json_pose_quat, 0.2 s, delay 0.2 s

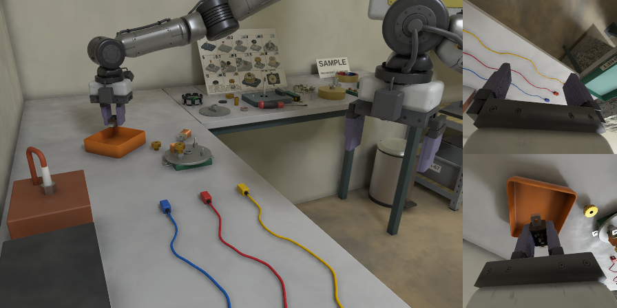R 483 -623 82, 0 0 -100, -66 75 0, 23. L 444 66 190, 0 0 -100, 0 100 0, 94. Base. Camera 958 225 396, -68 -61 -41, -67 74 1
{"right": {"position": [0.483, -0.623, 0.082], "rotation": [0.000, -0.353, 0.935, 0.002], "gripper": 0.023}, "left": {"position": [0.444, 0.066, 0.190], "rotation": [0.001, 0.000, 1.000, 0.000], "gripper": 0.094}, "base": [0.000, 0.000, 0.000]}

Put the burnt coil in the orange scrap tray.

{"right": {"position": [0.487, -0.630, 0.065], "rotation": [0.001, -0.328, 0.945, -0.001], "gripper": 0.000}, "left": {"position": [0.444, 0.067, 0.190]}}
